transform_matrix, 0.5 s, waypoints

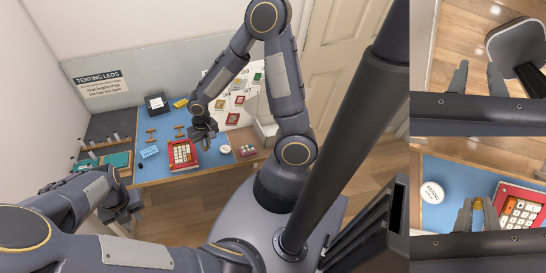R 377 -171 955, -1 0 -100, 41 91 -1, 15. L 383 201 974, 0 0 -100, -50 -87 0, 27. Base. Camera 0 252 1590, 47 -53 -71, -81 -58 -10
right matrix: -0.912 0.409 -0.007 0.377 0.410 0.912 -0.004 -0.171 0.005 -0.006 -1.000 0.955; gripper: 0.015
left matrix: 0.867 -0.498 -0.001 0.383 -0.498 -0.867 0.000 0.201 -0.001 0.001 -1.000 0.974; gripper: 0.027
base: 0.000 0.000 0.000

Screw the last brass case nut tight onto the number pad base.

right matrix: -0.969 -0.249 -0.001 0.400 -0.249 0.969 -0.003 -0.127 0.002 -0.002 -1.000 0.938; gripper: 0.008
